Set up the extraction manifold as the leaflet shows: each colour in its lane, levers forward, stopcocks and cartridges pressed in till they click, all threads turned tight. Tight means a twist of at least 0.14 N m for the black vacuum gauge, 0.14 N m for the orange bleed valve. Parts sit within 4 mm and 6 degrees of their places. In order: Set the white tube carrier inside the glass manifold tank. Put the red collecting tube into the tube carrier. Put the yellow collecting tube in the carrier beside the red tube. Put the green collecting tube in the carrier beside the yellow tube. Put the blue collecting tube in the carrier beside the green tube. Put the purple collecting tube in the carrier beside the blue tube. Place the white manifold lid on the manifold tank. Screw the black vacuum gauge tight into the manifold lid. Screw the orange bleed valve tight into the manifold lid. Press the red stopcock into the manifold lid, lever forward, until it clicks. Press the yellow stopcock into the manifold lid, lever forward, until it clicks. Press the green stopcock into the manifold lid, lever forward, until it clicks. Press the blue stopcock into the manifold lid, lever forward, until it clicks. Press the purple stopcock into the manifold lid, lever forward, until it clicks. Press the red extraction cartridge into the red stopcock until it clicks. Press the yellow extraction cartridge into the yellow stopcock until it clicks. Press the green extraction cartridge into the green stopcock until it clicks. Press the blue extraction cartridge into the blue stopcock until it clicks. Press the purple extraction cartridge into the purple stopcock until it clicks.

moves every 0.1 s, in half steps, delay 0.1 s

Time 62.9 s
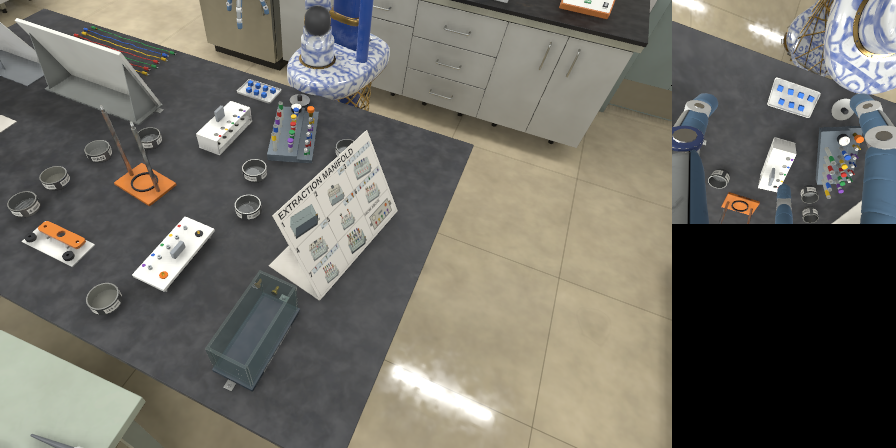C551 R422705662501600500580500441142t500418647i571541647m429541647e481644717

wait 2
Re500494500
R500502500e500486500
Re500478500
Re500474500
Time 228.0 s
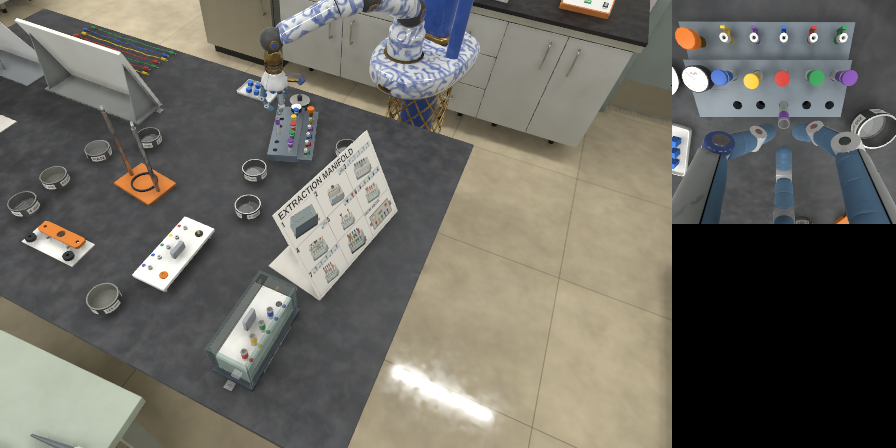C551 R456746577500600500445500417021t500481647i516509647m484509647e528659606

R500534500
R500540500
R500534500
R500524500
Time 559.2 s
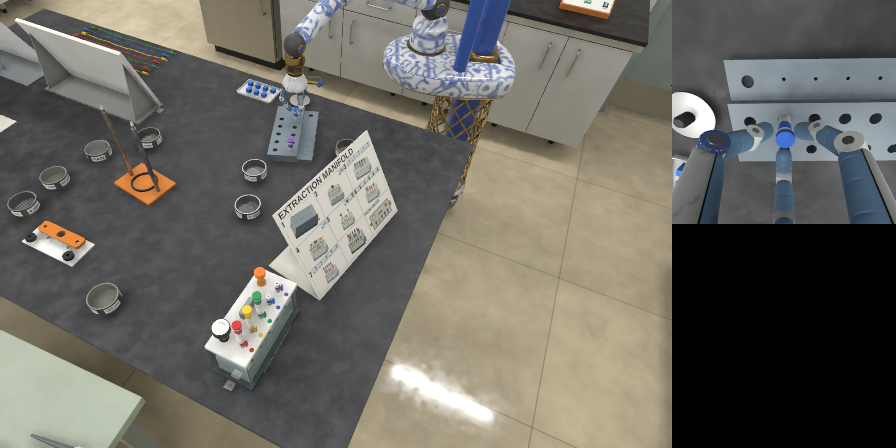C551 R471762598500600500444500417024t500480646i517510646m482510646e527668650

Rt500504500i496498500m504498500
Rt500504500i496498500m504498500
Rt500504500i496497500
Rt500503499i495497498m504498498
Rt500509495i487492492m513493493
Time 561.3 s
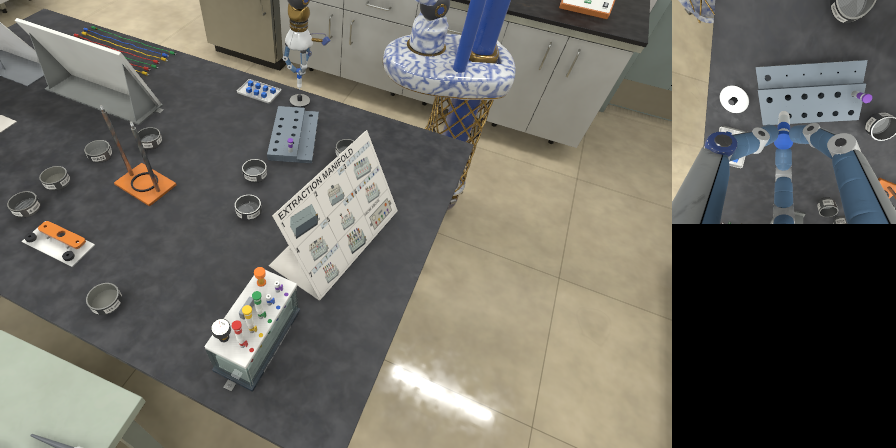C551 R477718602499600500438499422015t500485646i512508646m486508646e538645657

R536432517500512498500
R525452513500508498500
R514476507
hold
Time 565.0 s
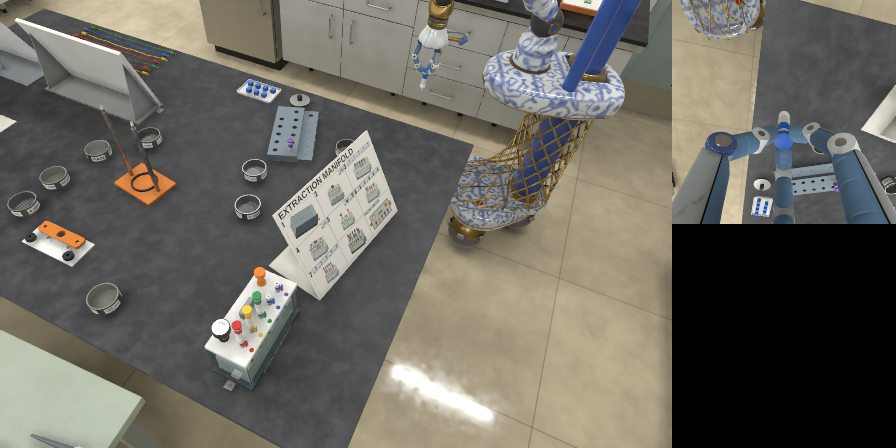C551 R582707580500600500430500428015t500485646i513507646m486508646e644638632

B490529500
B489531500
B488533500
B487535499
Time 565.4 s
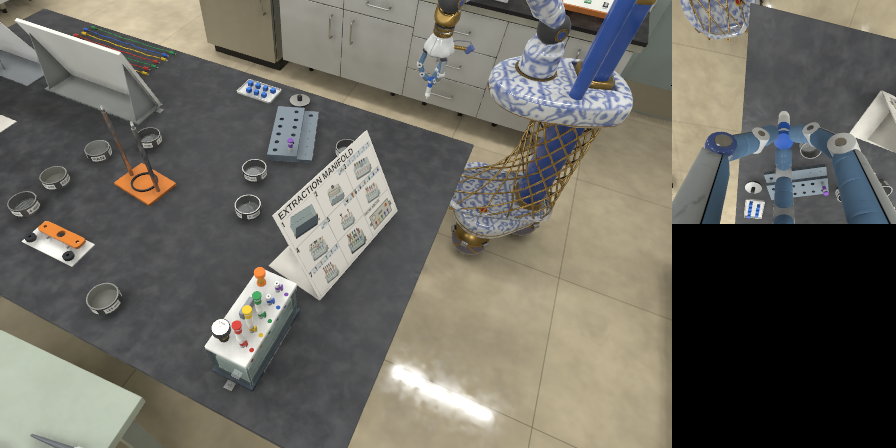C551 R585707567500600500430500428015t500485646i513507646m486508646e647638618

B487537499
B486539500
B486540500
B485542500
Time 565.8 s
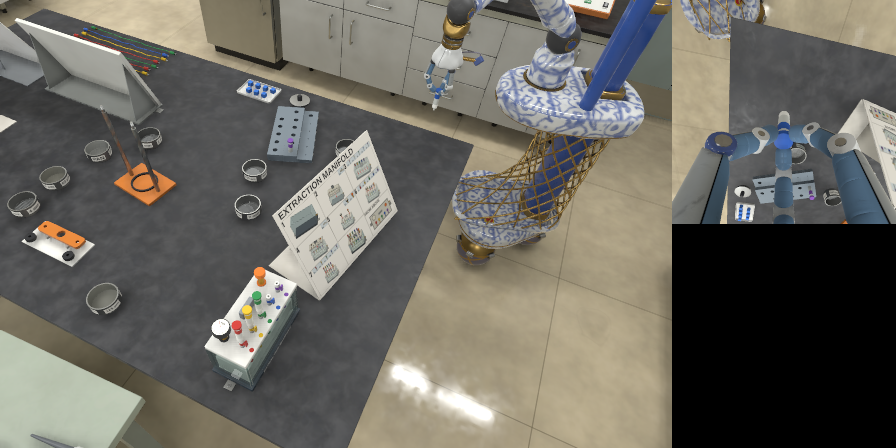C551 R589707550500600500430500428015t500485646i513507646m486508646e651638601

B485543500
B485543499
B484543499
B484544500
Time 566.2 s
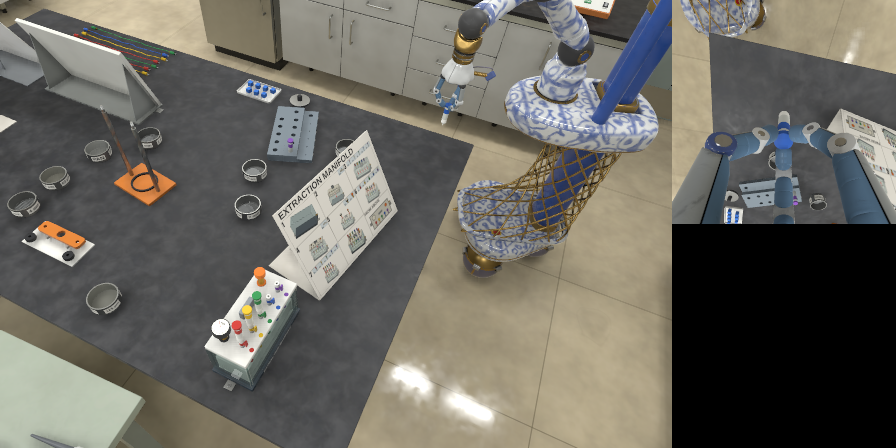C551 R593707531500600500430500428015t500485646i513507646m486508646e656638582

B484544500
B485543500
B485543500
B485542500
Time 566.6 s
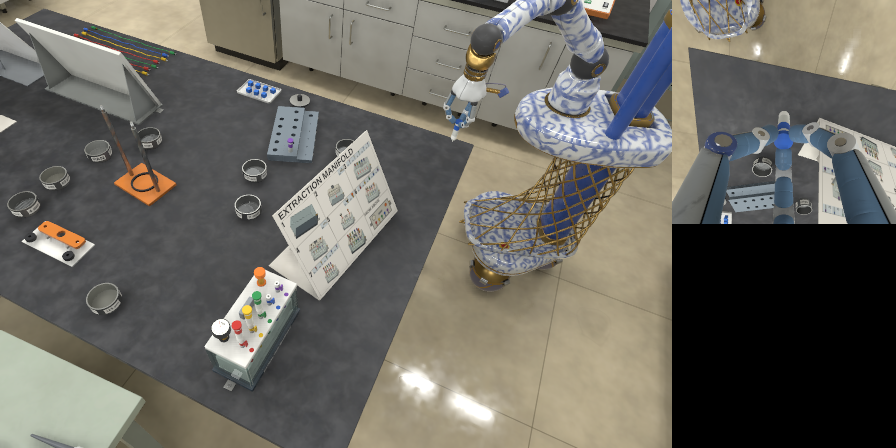C551 R598707512500600500430500428015t500485646i513507646m486508646e661638563

B485541499
B485540499
B486539500
B487537500
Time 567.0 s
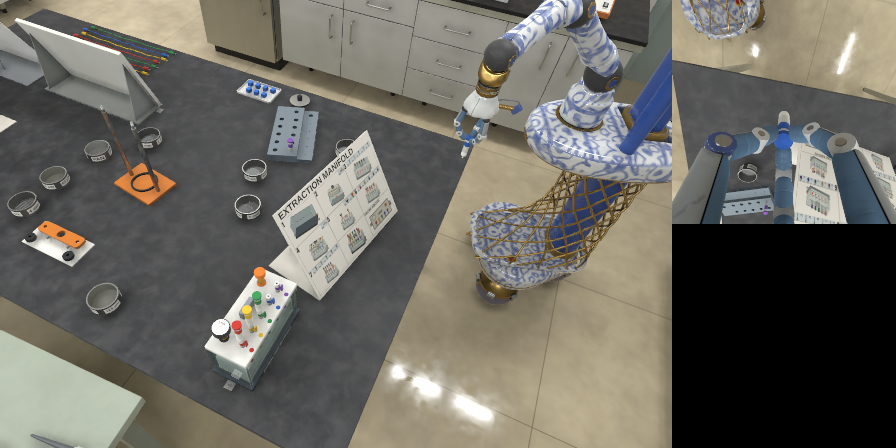C551 R603707494500600500430500428015t500485646i513507646m486508646e665638545

B488535500
B488533500
B489531500
Ri482489488 B490529499
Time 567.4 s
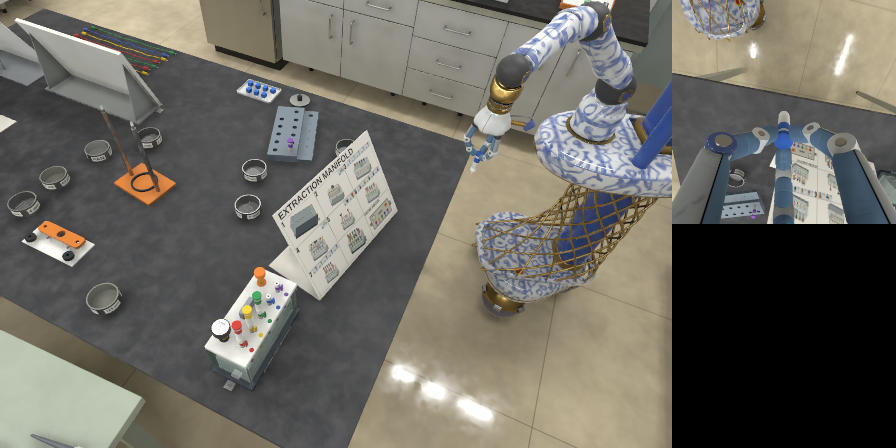C551 R606707479500600500430500428015t500485646i513507646m486508646e669638530

B491526499
B491523500
B492521500
B494518500
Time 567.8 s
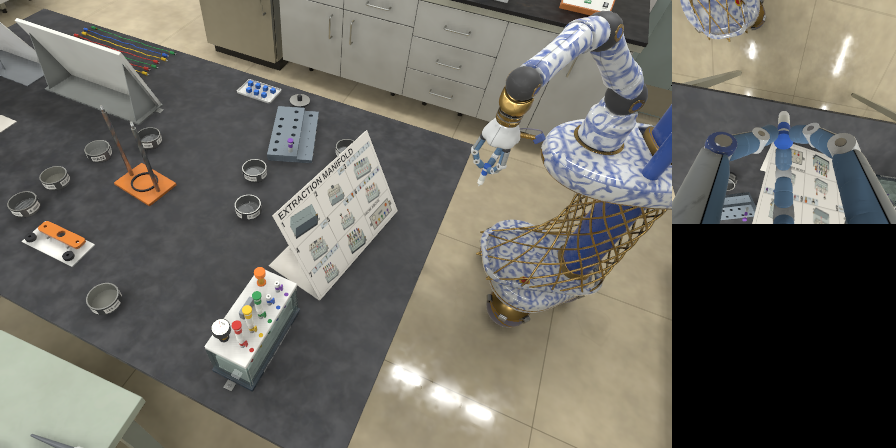C551 R609707468500600500430500429015t500485646i512508646m486508646e672638520

B495514500
B496511500
B497508500
B498505500
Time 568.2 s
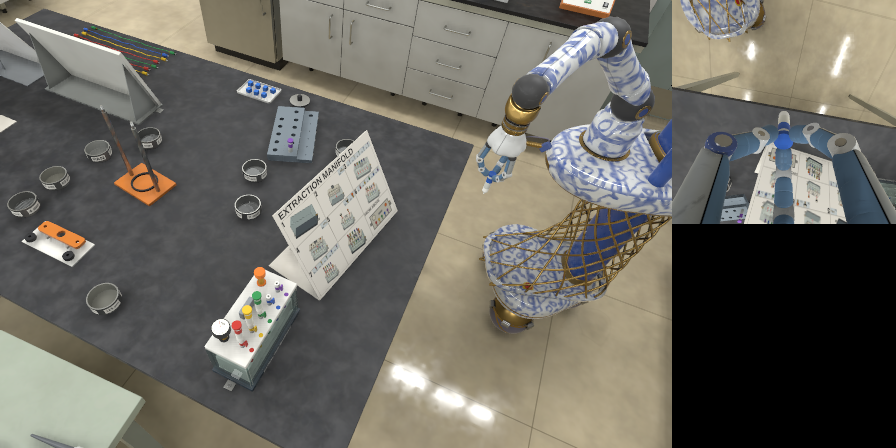C551 R611707462500600500430500429015t500485646i512508646m486508646e673638514

hold
B502503499
B506506499
B511510498
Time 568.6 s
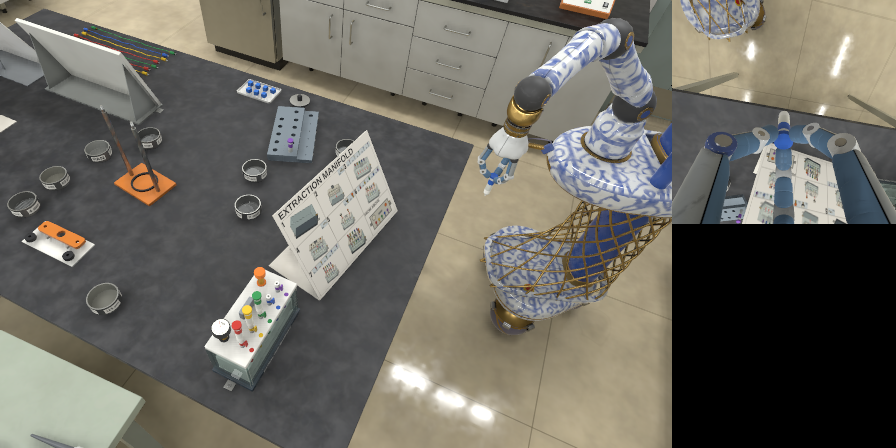C551 R610707461500600500430500429015t500485646i512508646m486508646e672638513

B515514497
B518518495
B522522494
B526526494
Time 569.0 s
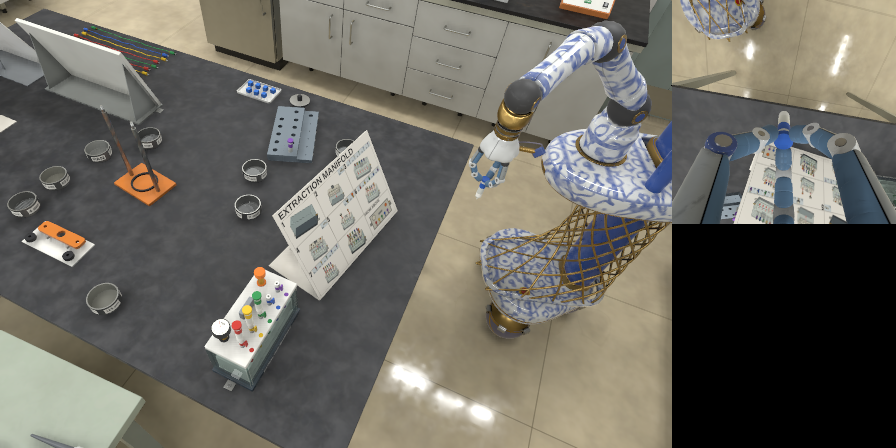C551 R602707456500600500429500429015t500485646i512508646m486508646e663638507

B530530493
B533533492
B535535492
B538537491
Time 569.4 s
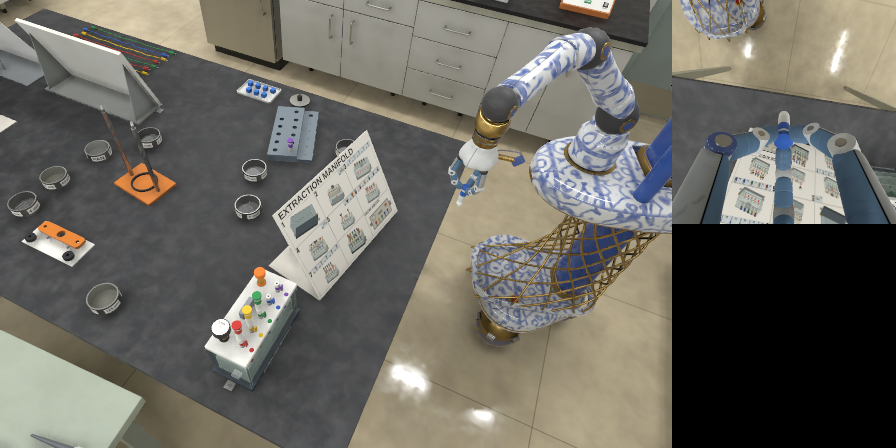C551 R585707447500600500428500431015t500485646i512508646m486508646e647638497

B541540490
B543542490
B544544490
B545545489
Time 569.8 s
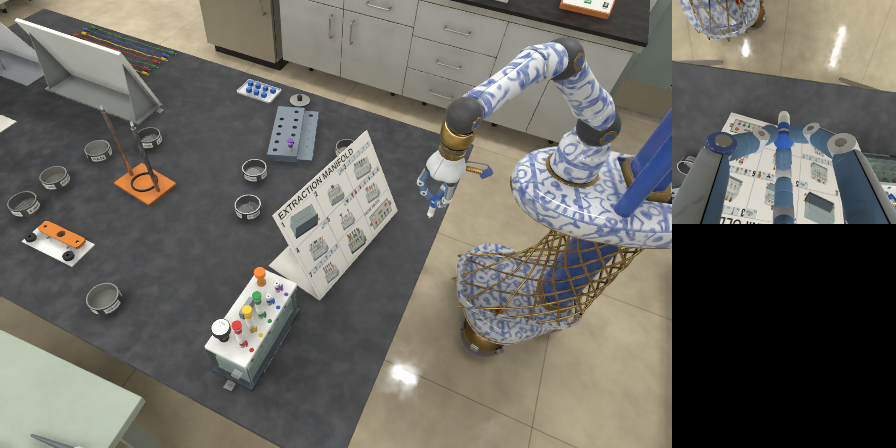C551 R563707437500600500426500433015t500485646i512508646m486508646e626638484

B546546489
B547546489
B547546489
B546546489
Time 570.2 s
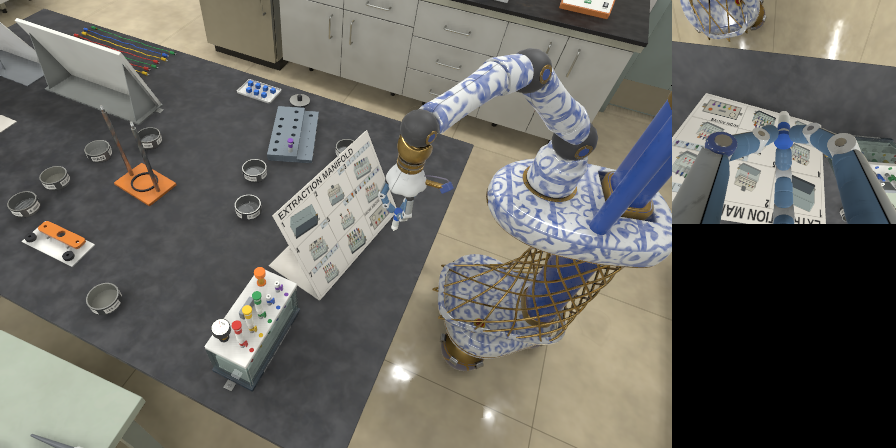C551 R538707425500600500423500436015t500485646i512508646m486508646e602638470

B545545489
B544544489
B543543490
B542541490
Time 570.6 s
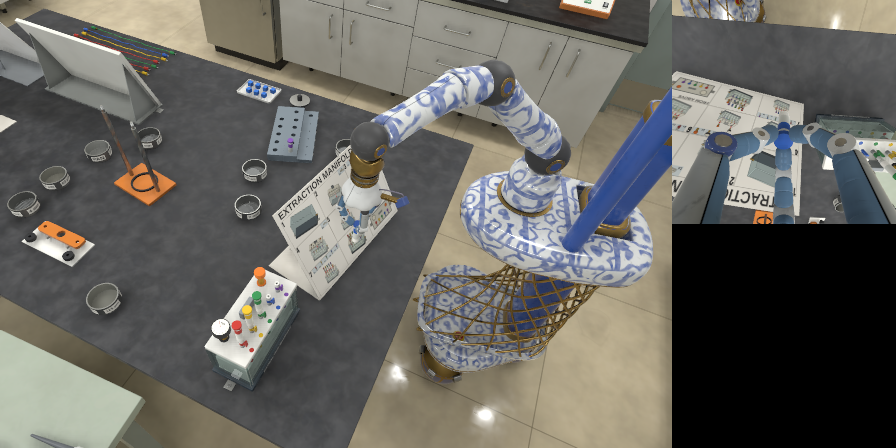C551 R514707415500600500421500438015t500485646i512508646m486508646e579638458

B539538491
B536536491
Rt499516491i483487488m519488488 B534534492
B531531493
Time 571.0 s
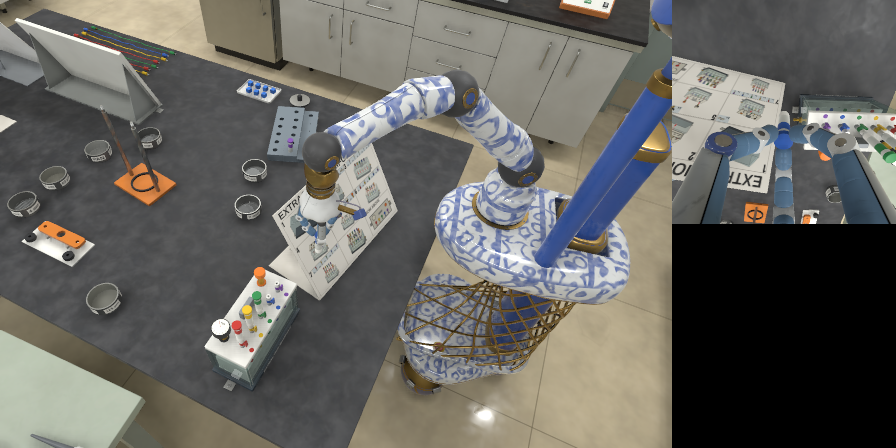C551 R492707407500600500420500440015t500485646i512507646m486508646e560638449

B527527493
B524523494
B520520495
B516516496
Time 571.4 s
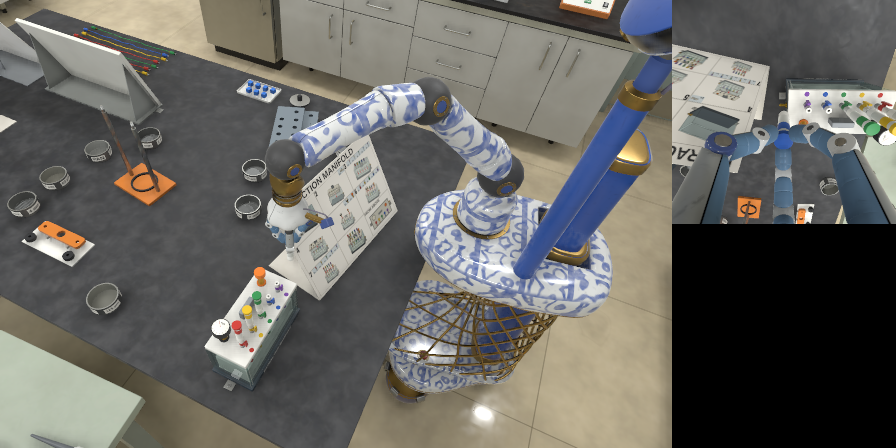C551 R477707402500600500419500442015t500485646i513507646m486507646e547638443

B512512497
B508508499
hold
hold
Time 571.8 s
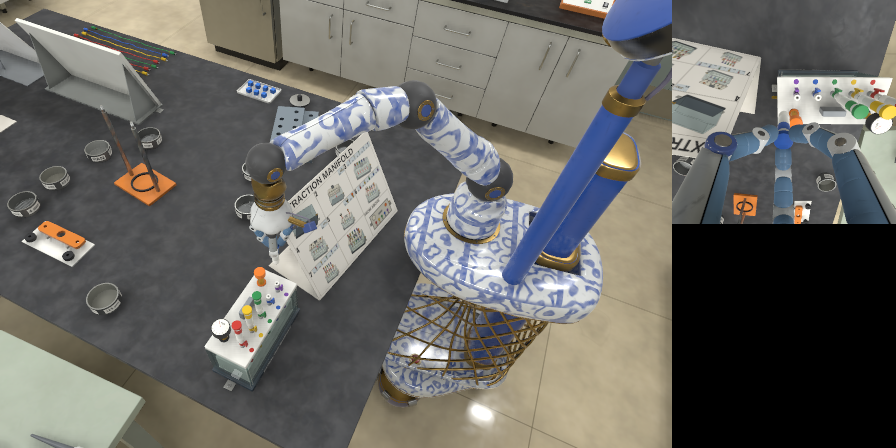C551 R471707400500600500418500442015t500485646i513507646m486507646e542638440

hold
hold
hold
hold
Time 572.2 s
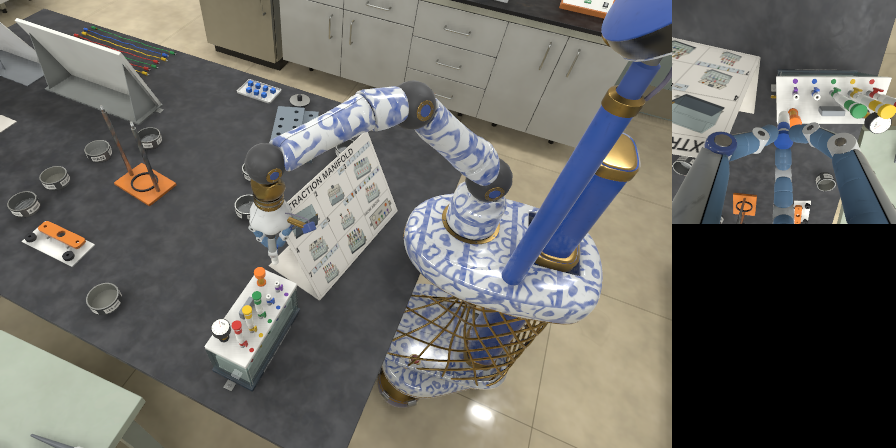C551 R471707400500600500418500442015t500485646i513507646m486507646e542638441

R498500482
R494502460
R489512437500502500500
R487520427
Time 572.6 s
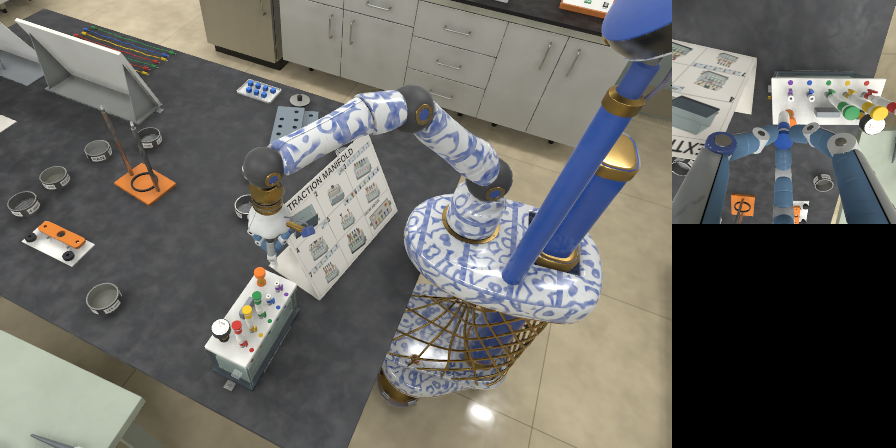C551 R471707394500600500418500443015t500485646i513507646m486507646e540643435

R490530443500502500500
R495532468
R498520488
R500508498
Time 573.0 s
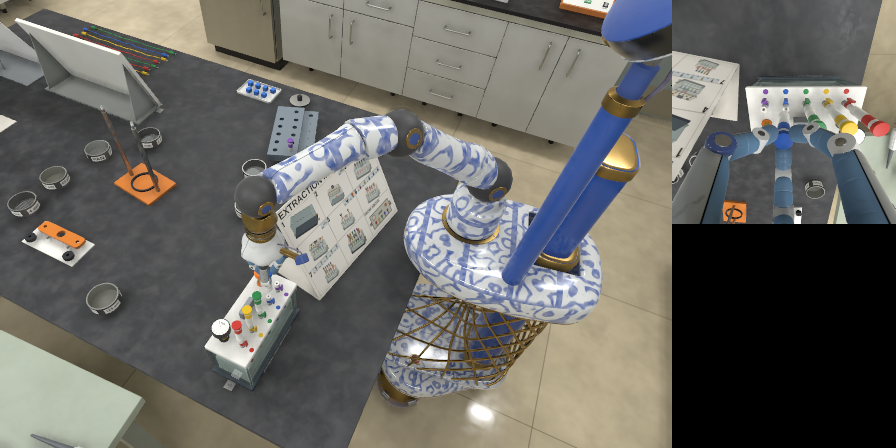C551 R469714384501600500417501444015t500485646i513507646m486507646e536648429

hold
hold
R498504500
R496512501
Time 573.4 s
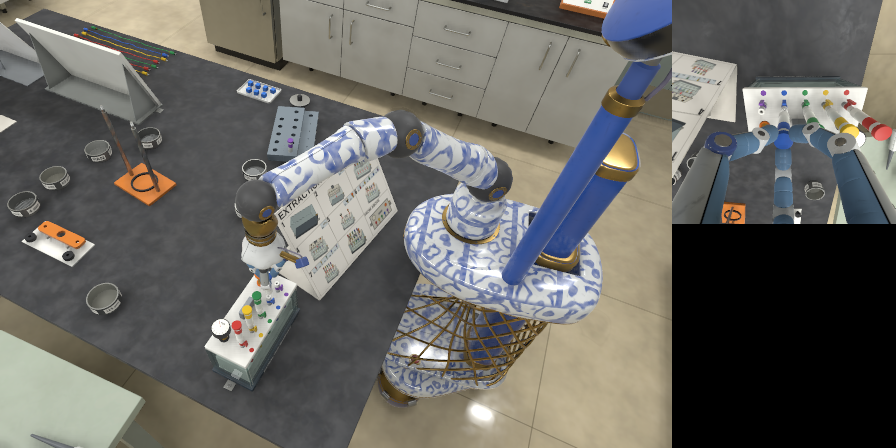C551 R469714384500600500417500444015t500485646i513507646m486507646e536648429

R496516503
R498516502
R500516500
R500518500
